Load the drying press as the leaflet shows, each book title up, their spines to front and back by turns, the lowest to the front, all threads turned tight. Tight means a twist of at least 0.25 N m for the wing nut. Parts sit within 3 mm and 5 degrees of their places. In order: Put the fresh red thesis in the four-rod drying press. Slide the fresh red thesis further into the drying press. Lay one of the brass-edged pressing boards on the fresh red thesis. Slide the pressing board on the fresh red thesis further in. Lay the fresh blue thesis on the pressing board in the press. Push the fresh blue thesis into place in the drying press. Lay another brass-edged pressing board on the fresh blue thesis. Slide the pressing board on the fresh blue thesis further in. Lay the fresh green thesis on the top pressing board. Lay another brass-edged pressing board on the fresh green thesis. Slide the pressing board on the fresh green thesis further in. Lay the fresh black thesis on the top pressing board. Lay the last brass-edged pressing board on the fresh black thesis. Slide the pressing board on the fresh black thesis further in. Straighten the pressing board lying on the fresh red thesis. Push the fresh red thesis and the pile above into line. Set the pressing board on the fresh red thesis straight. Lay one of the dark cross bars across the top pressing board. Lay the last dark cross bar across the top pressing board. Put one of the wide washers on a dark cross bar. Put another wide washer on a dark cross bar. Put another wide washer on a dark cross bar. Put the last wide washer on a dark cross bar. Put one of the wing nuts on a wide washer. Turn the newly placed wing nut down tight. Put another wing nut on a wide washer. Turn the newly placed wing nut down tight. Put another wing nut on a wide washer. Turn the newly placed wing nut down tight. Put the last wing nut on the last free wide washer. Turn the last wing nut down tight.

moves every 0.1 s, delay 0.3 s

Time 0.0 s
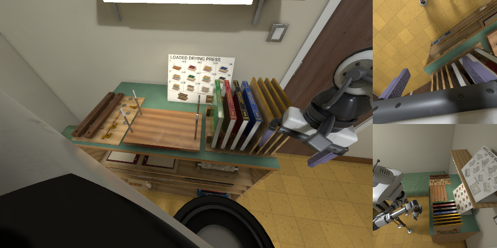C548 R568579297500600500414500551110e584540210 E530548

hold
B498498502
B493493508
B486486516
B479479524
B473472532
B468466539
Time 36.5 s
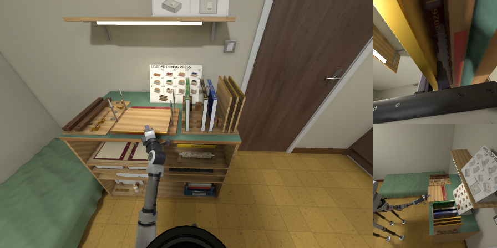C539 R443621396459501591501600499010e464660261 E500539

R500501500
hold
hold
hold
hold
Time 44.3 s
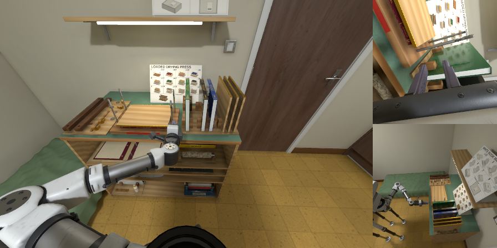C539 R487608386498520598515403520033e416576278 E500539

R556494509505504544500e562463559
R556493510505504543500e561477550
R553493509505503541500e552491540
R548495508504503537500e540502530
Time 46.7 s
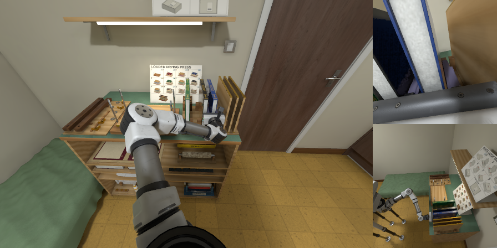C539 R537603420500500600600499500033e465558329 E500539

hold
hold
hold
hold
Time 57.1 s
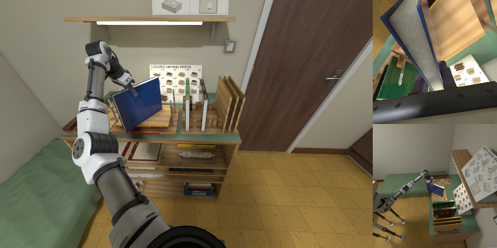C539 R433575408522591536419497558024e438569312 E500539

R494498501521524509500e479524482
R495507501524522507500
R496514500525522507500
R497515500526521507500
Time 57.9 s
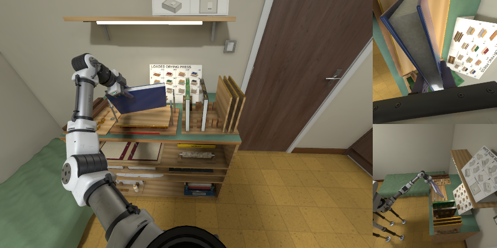C539 R429576409531574560478444580024e429585302 E500539

R498532504531506501500e514566478
R499530504529505499500
R499525503520503499500
R500520502512501498500
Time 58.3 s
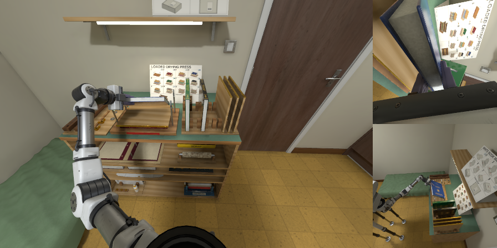C539 R428587410540549577498416554024e429608293 E500539

R501510501
hold
hold
hold
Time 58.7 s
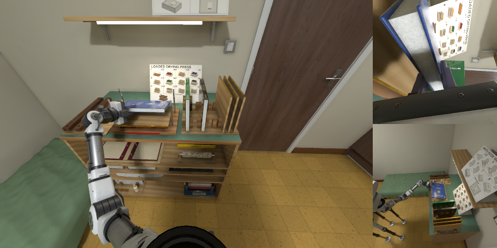C539 R427599412544527586501405530024e435625289 E500539

hold
R502500500
R503504500
R503506500
R502505500503501498526
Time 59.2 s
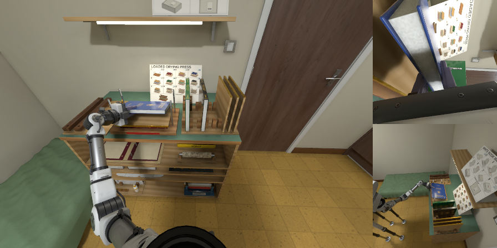C539 R427600412544527586501404529024e436626289 E500539

hold
hold
R501498499
hold
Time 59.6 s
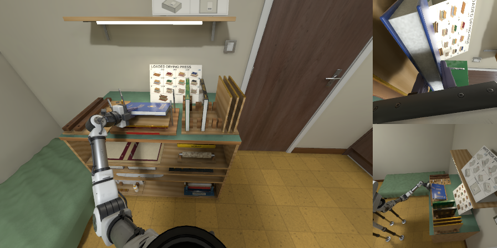C539 R428603412544526586500404529024e437628288 E500539

hold
hold
hold
R500502499493500500500
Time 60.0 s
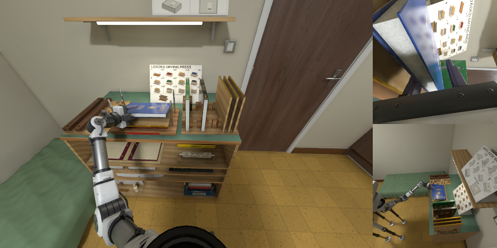C539 R428603412545524586499404527051e437629289 E500539

R500506497485500500500
R499507493480500501500
R498508489480500501500
R498508485486500500500e490489495
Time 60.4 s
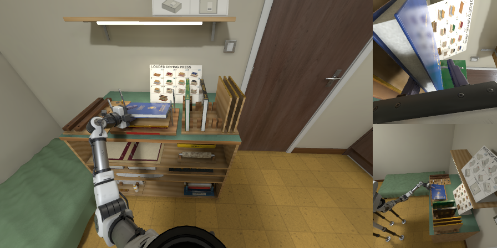C539 R428604412545526585499404529051e437628289 E500539

R499507481e494502488
R500507479498500500500
R500506478
R500503476
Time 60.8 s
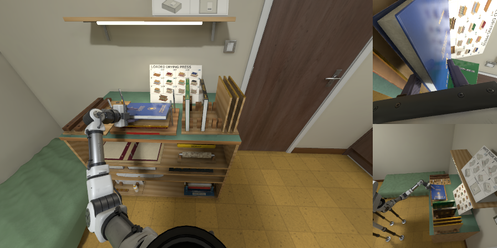C539 R428608409545546577500414552051e433621289 E500539

R500500475500499498504
R501500480497493494500
R503504486493486488511
R506505492490478482500
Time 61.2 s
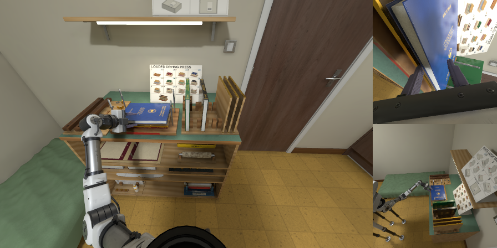C539 R428610400544547576500415553050e432627283 E500539

R506506494489474478507
R507507496489472476500e511517492
R506507496488471475500
R507507498488470475500
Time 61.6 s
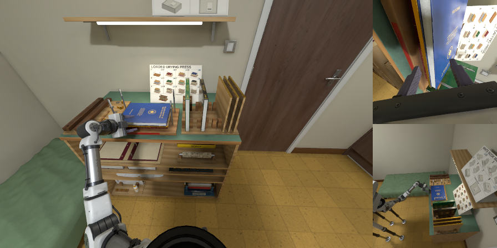C539 R429611394537547580477421557061e435633277 E500539

R507506501488471475500
R507506505488471475500
R506506506487471476503
R507506506488472477500
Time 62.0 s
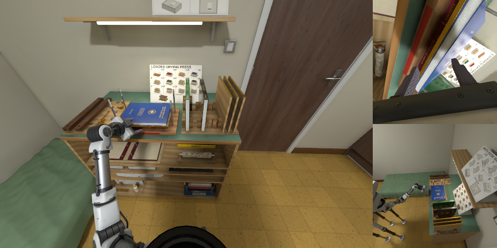C539 R432614392521551583432446550068e440640275 E500539

R506505505490475479500
R505505503492480483500
R503503502494486488500
R502502501497493494500
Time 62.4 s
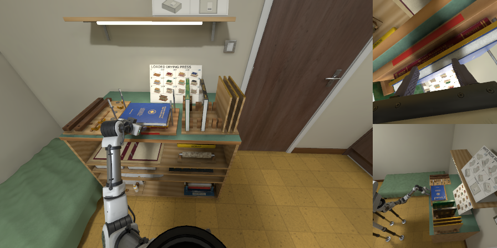C539 R434616394507561579405481523071e443640281 E500539

hold
hold
R500500500500500500500
hold
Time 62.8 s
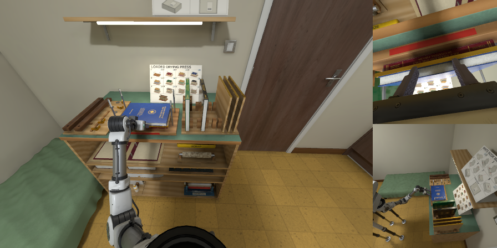C539 R436618395502567575400500503071e445639285 E500539

R500500502
R500500505
R500500507
R500500506
R500499505
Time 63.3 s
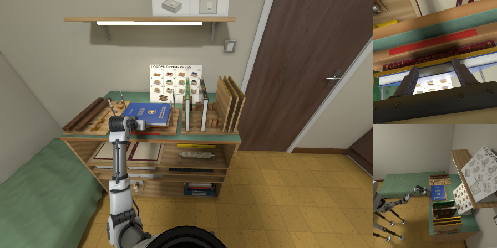C539 R436618396502567575400500503071e445639285 E500539

R500499505
R500500506
R501501505
R501501504
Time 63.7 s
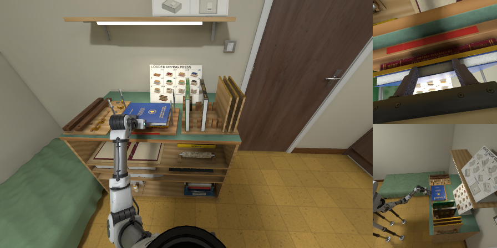C539 R436618398502567575400500503071e445638287 E500539

hold
R500495498e496496499
R500486491e493494497
R506474484500500500493
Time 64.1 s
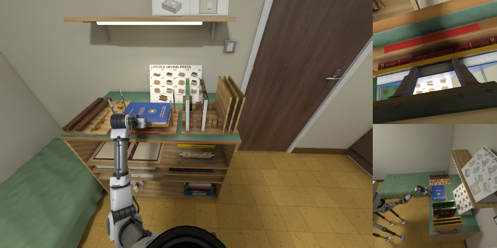C539 R436618399502567574400500503071e445638288 E500539

R517463482
R530456486500500500483
R542454493
R549454497500500500485
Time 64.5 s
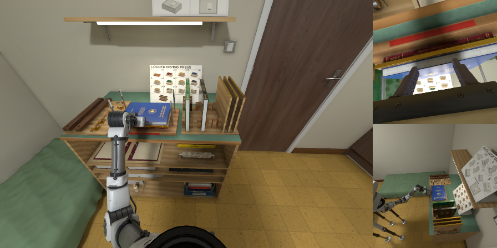C539 R438611395502567575400500503071e443636287 E500539

R551455499e499469531
R551455499500499500490e501465532
R551455499e495456528
R553457501500500500492e487443521
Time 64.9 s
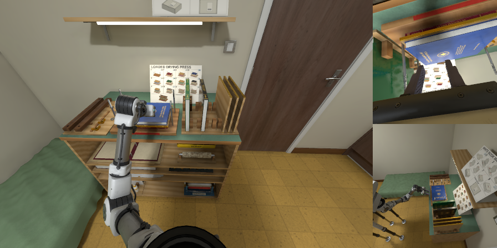C539 R455592392502567575400500503043e441628295 E500539

R554461503499501500500e483432516
R557467505498500499495e489426515
R560474508497500499500e501429518
R563482512496500499500
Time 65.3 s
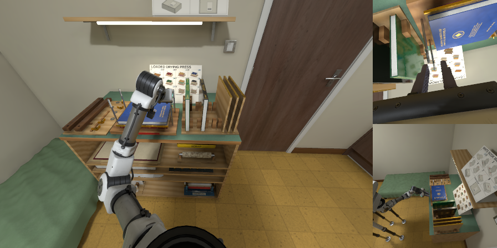C539 R476574392501567574400499502025e439610306 E500539

R564489516495501500500
R566494518494501500500
R565496518494500500500e540459526
R565498518494500499500e541454521
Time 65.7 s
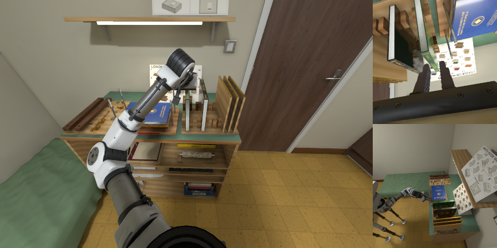C539 R500564396501571571400500501020e440583315 E500539

R563497518494499499500e547463520
R565499519494500499500e558477522
R565500521493500500500e564481519
R557502525491500500500e567484515
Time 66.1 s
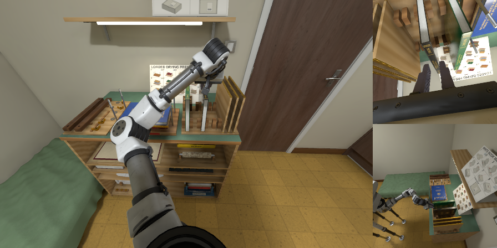C539 R527563403501577564400500501020e457568327 E500539

R543507530488500500500e567485510
R528512533487500500500
R514513529488500500500
R505510519492501500500
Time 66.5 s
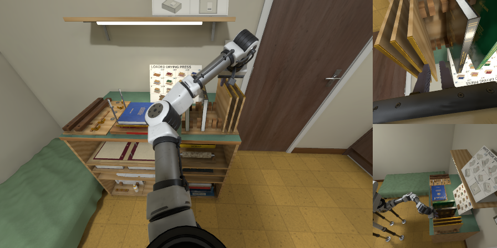C539 R551563412500584554400500500020e483559335 E500539

R499506509496501500500
R498502504
hold
hold
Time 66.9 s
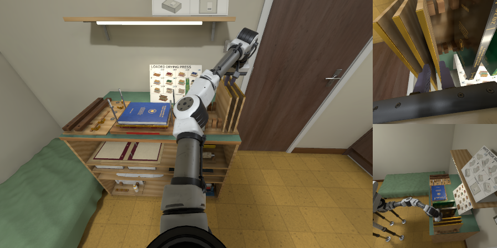C539 R557567421501591541400500501020e504555335 E500539

R500511503
R500523507
R500532511
R500533512
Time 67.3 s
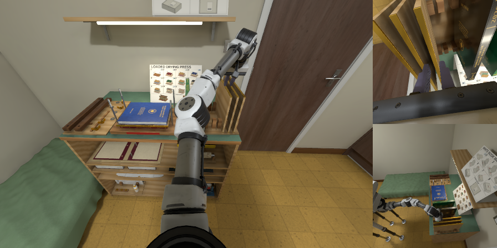C539 R557568422501591541400500501020e505554335 E500539

R500530511
R500525510
R501515506
R500506502
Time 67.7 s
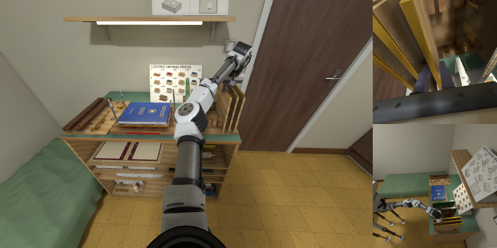C539 R557580426501591541400500501020e505561337 E500539

hold
hold
hold
R500500500500500500480
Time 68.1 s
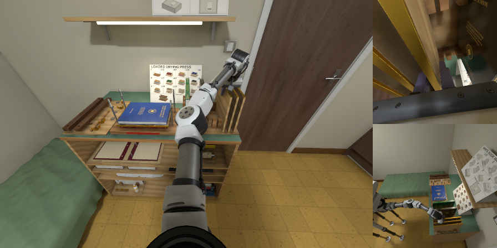C539 R557585428501591541400500501020e505564337 E500539

hold
hold
hold
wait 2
R500500500
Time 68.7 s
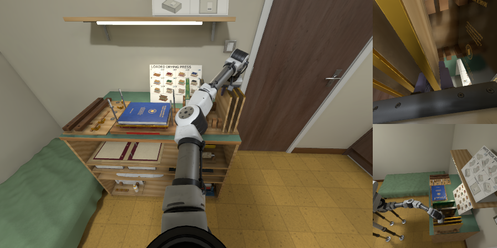C539 R557585428501591541400500501011e505564337 E500539

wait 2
R500488497e501488499
R500473493
R500452487
R500438482502500501500
R499431478504500501500
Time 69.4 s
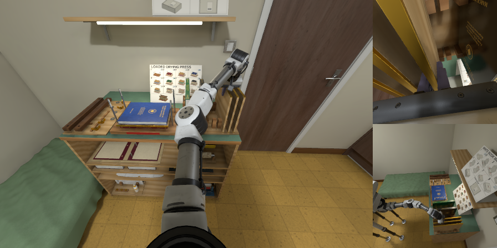C539 R557585428501591541400500501010e505563337 E500539

R499432474506500500500
R499434469508500499500e485472491
R499436465509500499500e482473491
R499437463510500500500e483473489
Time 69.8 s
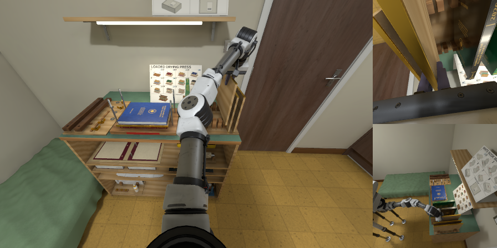C539 R556563421500591541400500501010e507552334 E500539

R499437463511500500500e486474488
R494439464512499498500e482474487
R484443466512497496500e474478487
R464459475514494492500e454493492
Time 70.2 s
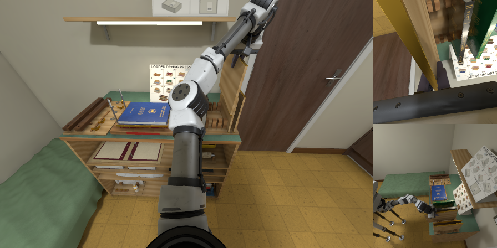C539 R556538408500586550400500501010e502541330 E500539

R445477485515490488500e436511495
R431495496515488485500e426526496
R428502501513487484500e430533493
R428506502513487484500e435537490
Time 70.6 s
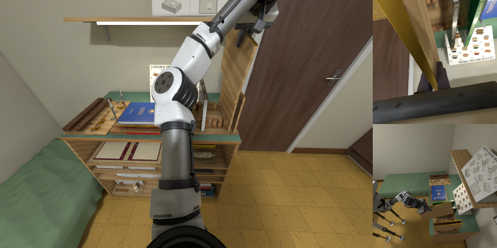C539 R550516395502577564400505497010e491533325 E500539

R429505501513487484500e440540486
R428505501513488484500e445542483
R428505500513488484500e452541481
R429508501514487484500e456547479
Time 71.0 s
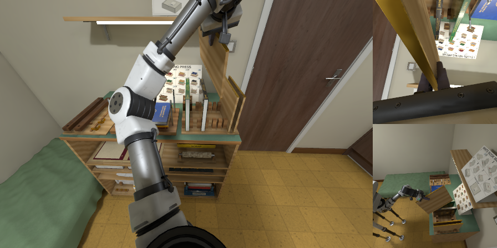C539 R522516394505563578406528483010e463545323 E500539

R430511501515486483500e462550478
R432518501516484481500e467559477
R435525501518483479500
R443534501519483478500e485573478
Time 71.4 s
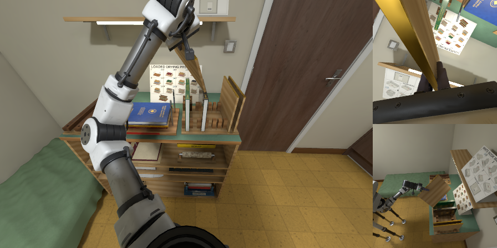C539 R493519394502547588419552474010e443562315 E500539

R451542502519483477500e495577479
R460547503519483477500e507579481
R465550502519482477500e518579482
R469554501519483478500e528577481
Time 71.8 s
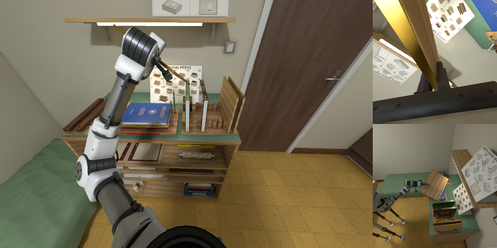C539 R467530395490526596445579473010e432589306 E500539

R471555501518483478500e535573480
R477556501515487482500e538565478
R484553500511491488500e536554476
R491544500507495494500e527539478
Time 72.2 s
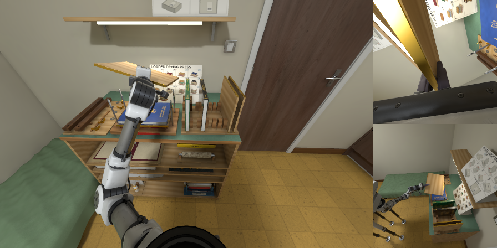C539 R451550396470507595480597486010e438620299 E500539

R496530500
R500515500
hold
hold
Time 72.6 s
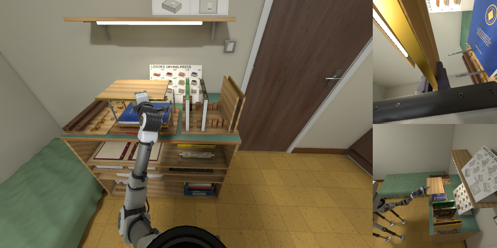C539 R443572396456500590501600500010e452642290 E500539

hold
hold
hold
hold
R500496499
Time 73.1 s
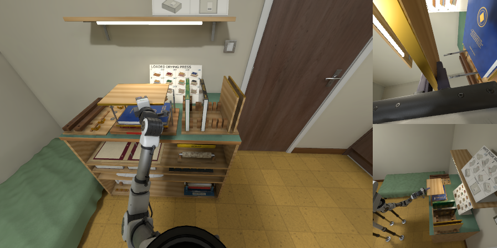C539 R443576396456501590501600500010e454645288 E500539

hold
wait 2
R501507499502501501500
R501517499502502501500
R501530499502502501500
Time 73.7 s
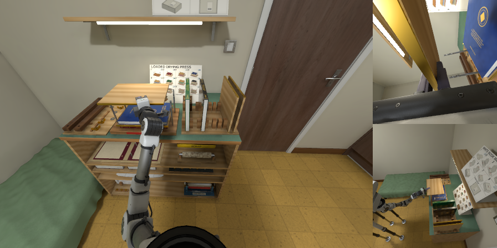C539 R443575396456501590501600500010e454645288 E500539

R500537499e521524476
R501544500
R500545500502500500500
R500543500
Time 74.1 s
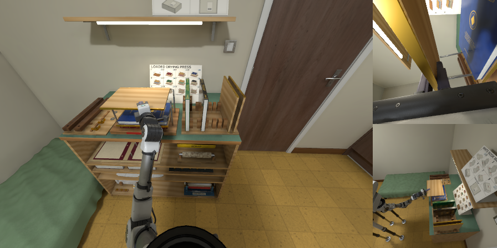C539 R444584396458500591501600501010e458650283 E500539

R500537499
R501528499
R500519499
R500509500
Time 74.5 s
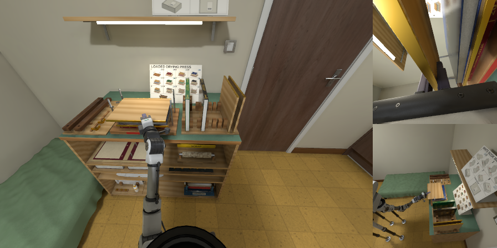C539 R443603396458499591501600501010e469659273 E500539

hold
hold
hold
R499502499501501501500
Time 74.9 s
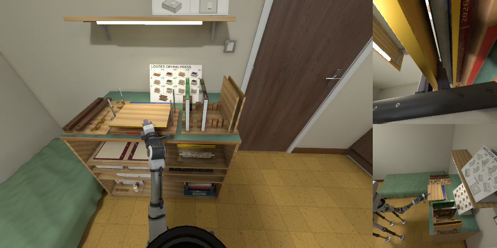C539 R444610396458500591501600501010e476663269 E500539

R498507499499501501514e499501495
R498507499
hold
hold
hold
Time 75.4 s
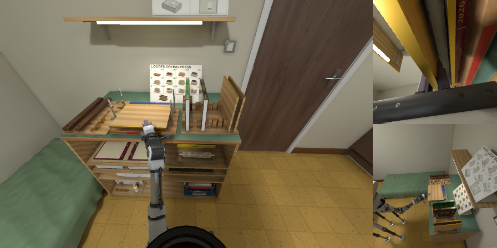C539 R443612396459501591501600499010e475663268 E500539

hold
hold
R500500500499500500500
hold
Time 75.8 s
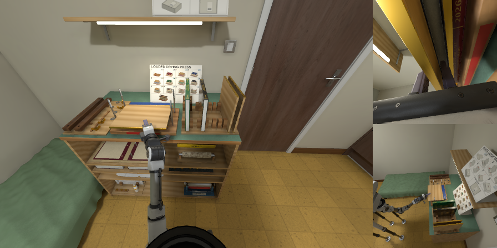C539 R443612396459500591501600500024e476663268 E500539

R499500493
R496500482
R492500469
R490500460
R490500463497503504509
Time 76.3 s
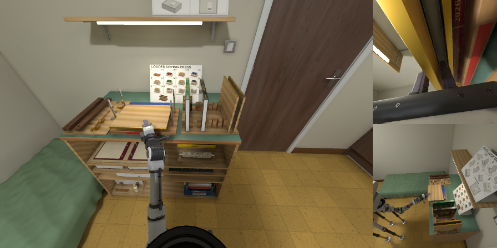C539 R443612395459501591500600499024e476663268 E500539

R494499476492508513500
R496499489487513520520
R498500495485516524500
R498500496484517525511e463491497
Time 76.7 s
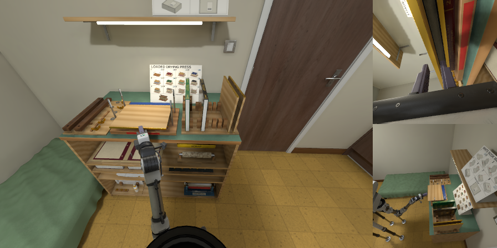C539 R440612381460502592499600498024e486667260 E500539

R498501496483517525500e456488496
R498501496483517526510e452484495
R498501496484517526500e451480496
R498501497484517525505e449476496
